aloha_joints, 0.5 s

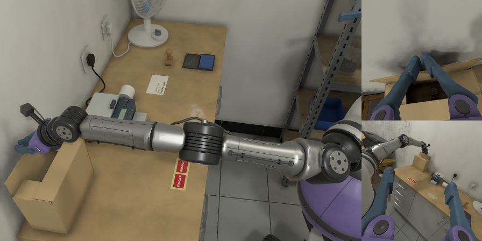R joints 59 37 0 140 -74 69 14, 282 -114 428, 18 98 -7, 98 -18 4, 100. L joints -55 126 10 31 -45 31 10, 578 863 245, 58 58 -58, 71 -70 0, 2. Torso joints 179. Camera -148 852 965, 56 -40 -72, -58 -81 1
[-0.955, 2.195, 0.181, 0.534, -0.789, 0.546, 0.167, 0.02, 1.029, 0.654, -0.007, 2.437, -1.293, 1.198, 0.248, 1.00, 0.179]

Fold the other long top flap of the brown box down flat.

[-0.674, 2.210, -0.129, 0.889, -0.952, 0.391, 0.434, 0.06, 1.028, 0.654, -0.007, 2.436, -1.293, 1.198, 0.247, 1.00, 0.179]
